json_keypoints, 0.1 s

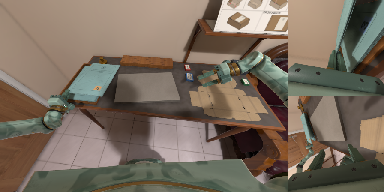R 524 -364 168, 11 74 -67, -6 -67 -74, 70. L 542 448 101, 99 5 -10, -10 0 -99, 4. Base. Head -3 54. Camera 151 -4 571, 58 -3 -81, -5 -100 0
{"right": {"points": [510.7, -451.9, 248.6, 526.8, -333.7, 201.8, 521.5, -393.7, 135.0]}, "left": {"points": [422.4, 442.7, 113.1, 540.4, 448.5, 89.0, 542.9, 448.4, 112.9]}, "base": [0.0, 0.0, 0.000], "head": [-0.051, 0.949]}

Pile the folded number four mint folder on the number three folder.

{"right": {"points": [510.9, -452.0, 248.8, 527.0, -333.7, 202.1, 521.7, -393.6, 135.2]}, "left": {"points": [429.9, 482.3, 108.6, 548.2, 488.4, 86.7, 550.2, 488.3, 106.6]}, "head": [-0.054, 0.947]}
